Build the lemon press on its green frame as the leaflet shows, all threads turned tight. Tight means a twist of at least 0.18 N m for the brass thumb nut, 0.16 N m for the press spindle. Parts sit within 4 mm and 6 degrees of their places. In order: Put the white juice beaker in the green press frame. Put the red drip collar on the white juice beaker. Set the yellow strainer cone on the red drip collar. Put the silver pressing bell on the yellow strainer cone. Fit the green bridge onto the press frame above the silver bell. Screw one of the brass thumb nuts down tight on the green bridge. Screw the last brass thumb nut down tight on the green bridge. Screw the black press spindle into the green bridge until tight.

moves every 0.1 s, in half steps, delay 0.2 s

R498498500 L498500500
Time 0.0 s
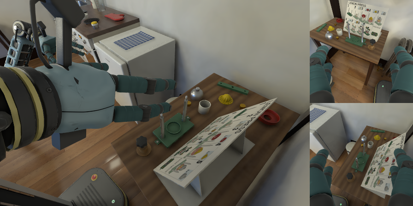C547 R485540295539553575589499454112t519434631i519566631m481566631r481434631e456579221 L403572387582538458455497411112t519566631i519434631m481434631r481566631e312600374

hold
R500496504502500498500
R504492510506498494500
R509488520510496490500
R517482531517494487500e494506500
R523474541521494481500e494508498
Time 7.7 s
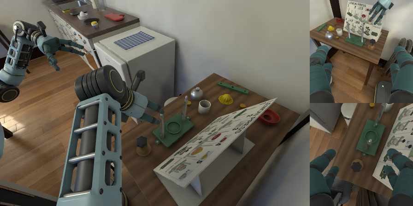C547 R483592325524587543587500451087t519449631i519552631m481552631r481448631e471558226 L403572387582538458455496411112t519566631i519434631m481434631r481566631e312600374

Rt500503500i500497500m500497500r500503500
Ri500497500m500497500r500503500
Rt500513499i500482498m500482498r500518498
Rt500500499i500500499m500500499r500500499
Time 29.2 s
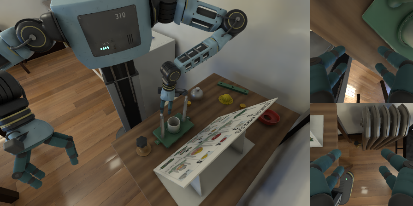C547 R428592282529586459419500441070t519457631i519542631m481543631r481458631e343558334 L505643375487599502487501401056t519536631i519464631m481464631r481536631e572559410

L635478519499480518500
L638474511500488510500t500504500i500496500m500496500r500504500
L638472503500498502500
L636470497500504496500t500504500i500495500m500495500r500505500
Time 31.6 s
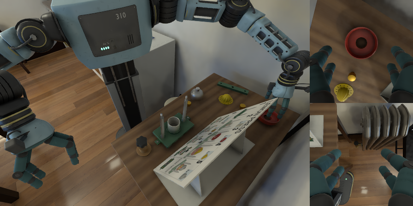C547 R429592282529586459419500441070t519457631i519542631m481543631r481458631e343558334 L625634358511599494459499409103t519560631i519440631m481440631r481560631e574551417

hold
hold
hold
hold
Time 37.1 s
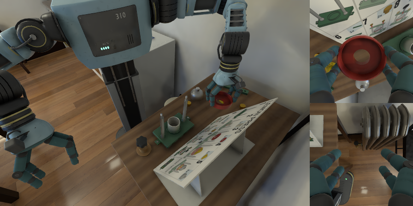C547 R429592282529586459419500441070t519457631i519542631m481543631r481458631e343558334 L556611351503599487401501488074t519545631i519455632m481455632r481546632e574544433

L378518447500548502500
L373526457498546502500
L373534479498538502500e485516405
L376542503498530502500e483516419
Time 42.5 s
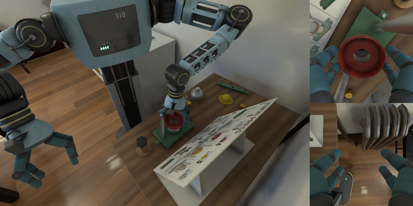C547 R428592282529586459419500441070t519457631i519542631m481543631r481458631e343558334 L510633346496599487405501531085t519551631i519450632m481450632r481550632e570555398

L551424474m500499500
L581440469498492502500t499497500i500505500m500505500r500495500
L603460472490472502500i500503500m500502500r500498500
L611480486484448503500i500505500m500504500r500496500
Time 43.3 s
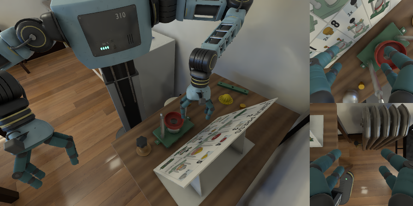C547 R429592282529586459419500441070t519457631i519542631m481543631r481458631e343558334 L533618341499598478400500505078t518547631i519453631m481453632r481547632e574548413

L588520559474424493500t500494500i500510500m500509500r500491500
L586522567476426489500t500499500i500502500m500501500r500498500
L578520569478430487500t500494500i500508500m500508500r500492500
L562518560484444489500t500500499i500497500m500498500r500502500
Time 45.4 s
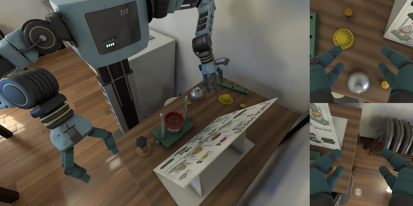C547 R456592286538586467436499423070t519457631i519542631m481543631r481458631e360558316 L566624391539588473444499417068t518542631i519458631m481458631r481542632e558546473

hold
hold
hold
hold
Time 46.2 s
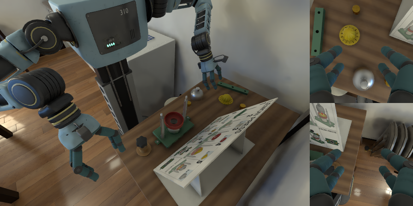C547 R459592286539586468438500422070t519457631i519542631m481543631r481458631e363558314 L567624394540588475446500416068t518542631i519458631m481458631r481542632e554546478

L580526505500482500500
L576546499500484500500
L558554494
L540550493
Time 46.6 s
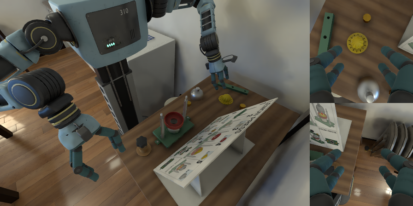C547 R459592286539586468438500422070t519457631i519542631m481543631r481458631e363558314 L578626395541588479455500411068t518542631i519458631m481458631r481542632e555546478

L520534495
hold
hold
L500500502
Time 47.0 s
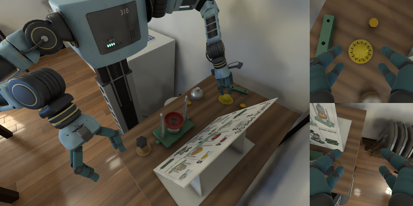C547 R459592286539586468438500422070t519457631i519542631m481543631r481458631e363558314 L585634394542589480457500409068t518542631i519458631m481458631r481542632e558549473

hold
hold
L502502500t500498500i500503500m500504501r500498500
L504508498t500494500i500509500m500509500r500492500
L508518496t500495500i500505500m500505500r500496500
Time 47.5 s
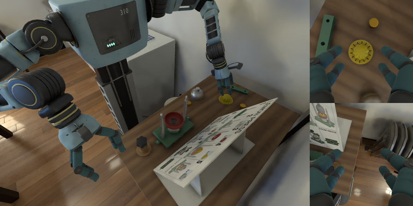C547 R459592286539586468438500422070t519457631i519542631m481543631r481458631e363558314 L586634394542588480457500410068t518542631i519458631m481458631r481542632e558549472

L512528494t500495500i500505500m500505500r500496500
L518534495t500498500i500503500m500503500r500497500
L518538495t500494499i500509499m500509499r500491499
L520538495500498498500t500498500i500503500m500503500r500497500
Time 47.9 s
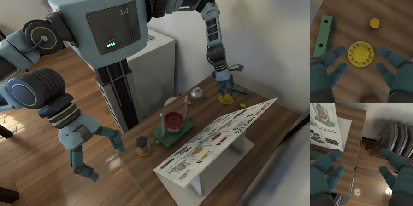C547 R459592286539586468438500422070t519457631i519542631m481543631r481458631e363558314 L587638393542588480457500410056t518536631i519465631m481464631r481537632e559550471

L518536493t500494500i500508499m500508499r500493499
L518534493t500501500i500497500m500497500r500502500
L514530495500500500500t500501500m500497500r500502500
L512524496
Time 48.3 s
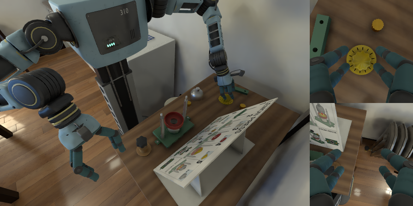C547 R459592286539586468438500422070t519457631i519542631m481543631r481458631e363558314 L591644392543588480458500409045t518532631i519471631m481471631r481531631e560553467

L508518498
hold
hold
hold
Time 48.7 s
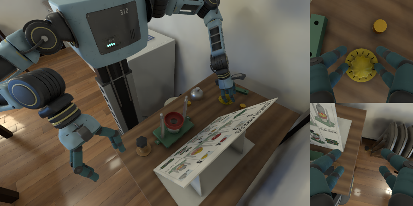C547 R459592286539586468438500422070t519457631i519542631m481543631r481458631e363558314 L593648391542588481458500409050t518533631i519467631m481467631r481533631e561555464

Lt500495500i500505500m500505500r500495500
hold
Lt500495500i500505500r500495500
Lt500495500i500505500m500505500r500495500
Lt500498500i500503500m500502500
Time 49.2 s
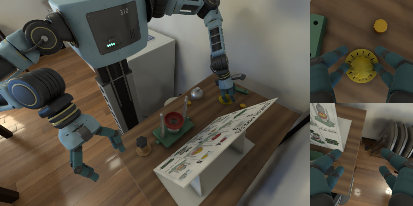C547 R459592286539586468438500422070t519457631i519542631m481543631r481458631e363558314 L593649391543588480458500409044t518530631i519470631m481470631r481531631e561555463

Lt500495499i500508499m500508499r500492498
Lt500493498i500511497m500512497r500487496
Lt500493498i500512497m500514497r500486496
Lt500502501i500497501m500502500r500499500
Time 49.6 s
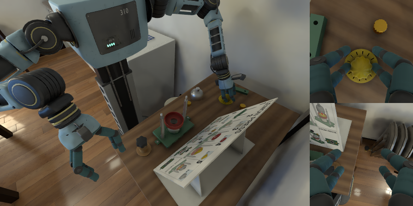C547 R459592286539586468438500422070t519457631i519542631m481543631r481458631e363558314 L593649391543588480458500409035t518526631i519474631m481472631r481527631e561555463

Lm500503500
Lr500498500
Lm500504500r500497500
Lm500504500
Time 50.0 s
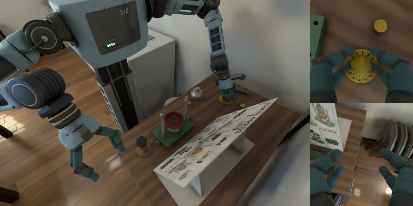C547 R459592286539586468438500422070t519457631i519542631m481543631r481458631e363558314 L593649391543588480458500409029t518524631i519479630m481472631r481527631e561555463

Lm500505500r500496500
Lr500495500
Lm500505499
Lr500494499
L498500500m500506499
hold
Lr500493498
Lm500507498
Lr500493498
Lm500508498r500493498
Lr500492498
L498496502m500508498
L498488502
L492468498m500509498r500491498
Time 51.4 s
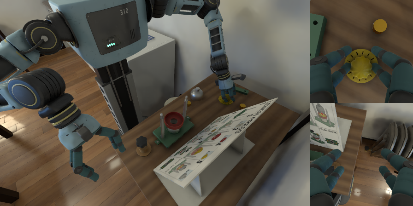C547 R459592286539586468438500422070t519457631i519542631m481543631r481458631e363558314 L593649391543588480458500409034t518525631i519475631m481473631r481527631e561555463

L482440491
L465416481500502500500
L447402470500504500500m500510498r500490498
L430400457500506500500
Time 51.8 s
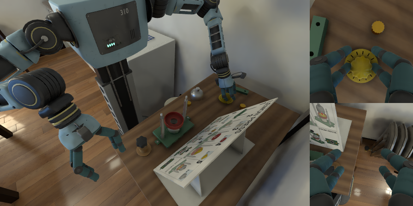C547 R459592286539586468438500422070t519457631i519542631m481543631r481458631e363558314 L592645390542588480458500409034t518525631i519475631m481473631r481527631e561554465

L418404451500508500500e508478488
L412408447500508500500e513482474
L408412447500508500500m500511497r500489497e515486467
L406416447502508500500
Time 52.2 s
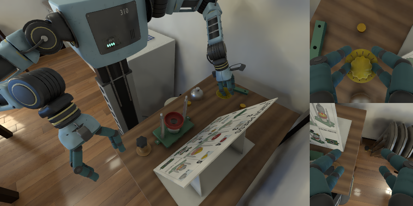C547 R459592286539586468438500422070t519457631i519542631m481543631r481458631e363558314 L582629384542588479456500410034t518525631i519475631m481473631r481527631e560550466

L402418444502508500500
L400422444500510500500m500512497
L398426442500510500500r500488497
L398430442500510500500
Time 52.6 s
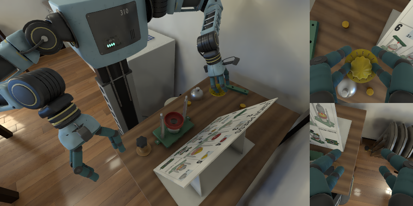C547 R459592286539586468438500422070t519457631i519542631m481543631r481458631e363558314 L567615376541588478451500413034t518525631i519475631m481474631r481526631e563548460

L396434440500510502500
L394438440500512502500
L390444440500512502500m500513497r500487497
L386454440500514500500e489482371
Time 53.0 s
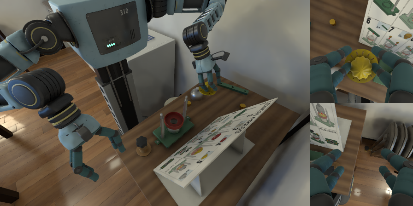C547 R459592286539586468438500422070t519457631i519542631m481543631r481458631e363558314 L550603366540588475447501415034t518525631i519475631m481474631r481526631e566547446

L384466440500516500500e479486371
L384486440500520500500r500486497
L386508442500524500500m500514497
L402540450500526502500
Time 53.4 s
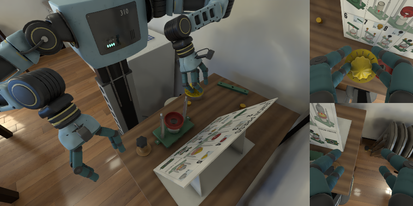C547 R459592286539586468438500422070t519457631i519542631m481543631r481458631e363558314 L532595356538588473441501420034t518525631i519475631m481474631r481526631e565545425

L421572459498528502500
L449598472498526502500
L475610481498522502500m500515496r500485496
L492602488498516502500
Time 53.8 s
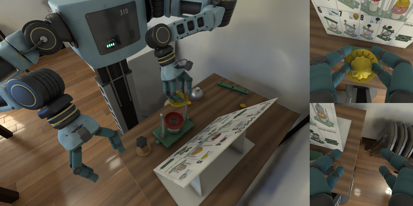C547 R459592286539586468438500422070t519457631i519542631m481543631r481458631e363558314 L515600346534589468430501428034t518525631i519475631m481474631r481526631e558548409

L502580494498512500500
L504554498
Lr500484496
Lm500516496
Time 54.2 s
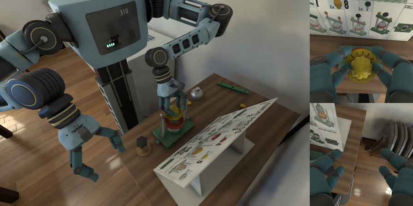C547 R459592286539586468438500422070t519457631i519542631m481543631r481458631e363558314 L512616343530588465423501436034t518525631i519475631m481474631r481526631e556555407

hold
L502500504m500516495
L502500504r500484495
Lm500517495r500483495
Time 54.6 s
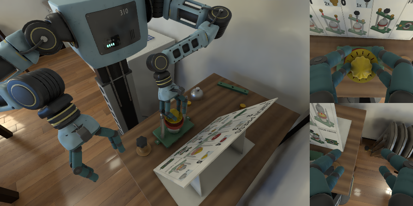C547 R459592286539586468438500422070t519457631i519542631m481543631r481458631e363558314 L512619343530588464422500437034t518525631i519475631m481474631r481526631e556557407

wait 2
L502500504
hold
Lm500517495r500482495
hold
L500498504m500518495
Lr500482494
